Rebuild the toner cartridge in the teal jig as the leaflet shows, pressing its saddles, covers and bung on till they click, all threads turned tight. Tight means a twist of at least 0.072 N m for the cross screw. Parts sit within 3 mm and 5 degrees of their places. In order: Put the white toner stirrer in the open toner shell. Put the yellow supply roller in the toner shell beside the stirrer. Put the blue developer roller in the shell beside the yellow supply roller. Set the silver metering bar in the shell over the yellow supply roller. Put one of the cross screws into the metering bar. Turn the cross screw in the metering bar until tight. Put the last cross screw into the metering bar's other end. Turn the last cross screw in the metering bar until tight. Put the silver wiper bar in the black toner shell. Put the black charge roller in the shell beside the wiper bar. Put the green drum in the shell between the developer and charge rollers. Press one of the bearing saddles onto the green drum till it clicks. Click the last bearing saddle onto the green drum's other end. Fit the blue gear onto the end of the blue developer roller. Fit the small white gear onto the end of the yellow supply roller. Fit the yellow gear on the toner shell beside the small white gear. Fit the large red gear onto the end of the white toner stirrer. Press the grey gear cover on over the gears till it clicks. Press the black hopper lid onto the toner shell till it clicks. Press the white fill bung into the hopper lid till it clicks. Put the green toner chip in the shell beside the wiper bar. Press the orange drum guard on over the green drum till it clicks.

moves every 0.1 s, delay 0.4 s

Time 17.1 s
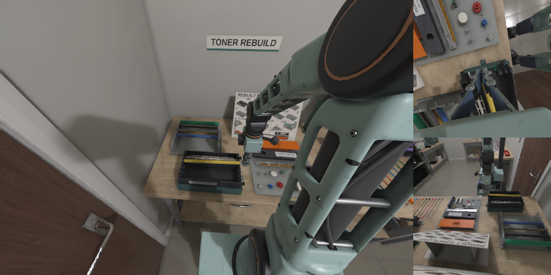C545 R546633347505600500492500400004e539504282

R500512500500500502500
R501514500500500503500
R501519500500500502500
R501523500500500501500
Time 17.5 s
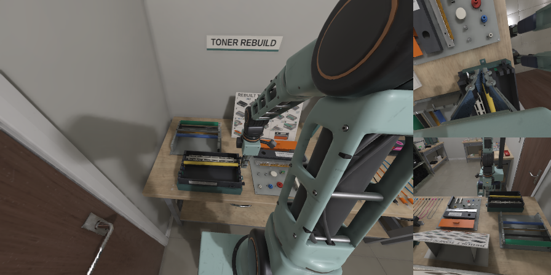C545 R545638347504600501491501400004e539505285

R501527500
R500502503500500500500
R499489504499499501500
hold
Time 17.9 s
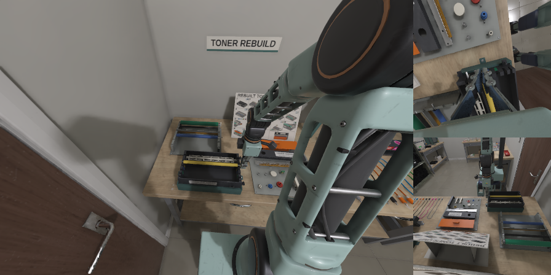C544 R545639348499600501492501400004e541506288

hold
hold
hold
hold
